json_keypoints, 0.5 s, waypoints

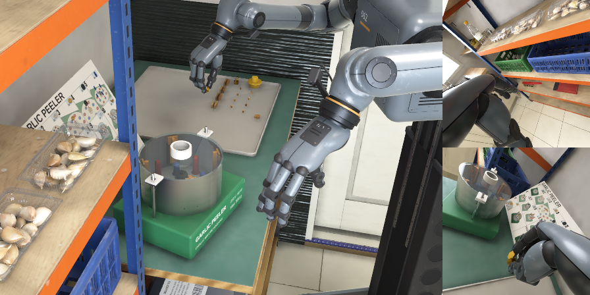R 455 -298 216, 0 0 -100, 87 50 0, 3, tips 16 39 122, 25 62 126, 6 53 123, -14 43 56. L 427 430 384, -1 0 -100, -87 -50 1, 96, tips 17 13 122, 29 -106 123, 6 -107 125, -18 -107 121. Base. Camera 690 1153 958, -16 -83 -54, -98 17 3
{"right": {"points": [455.3, -298.1, 335.5, 445.6, -304.0, 215.5, 465.2, -292.8, 215.5], "thumb": [16.4, 38.5, 122.3], "index": [24.8, 62.1, 125.5], "middle": [5.6, 53.1, 122.5], "ring": [-13.5, 42.6, 56.1]}, "left": {"points": [427.9, 431.0, 504.3, 377.0, 401.6, 384.7, 477.5, 459.4, 384.0], "thumb": [16.9, 12.6, 122.0], "index": [29.1, -106.0, 123.5], "middle": [5.6, -106.9, 124.6], "ring": [-18.0, -107.0, 121.0]}, "base": [0.0, 0.0, 0.000]}

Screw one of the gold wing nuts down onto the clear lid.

{"right": {"points": [478.4, -159.0, 360.3, 470.6, -165.5, 240.3, 486.1, -152.8, 240.3], "thumb": [22.4, 67.5, 107.3], "index": [22.8, 37.1, 113.5], "middle": [5.6, 46.1, 118.5], "ring": [-13.4, 42.1, 56.2]}, "left": {"points": [428.0, 431.4, 504.1, 376.9, 402.0, 384.6, 477.6, 459.6, 383.7]}}
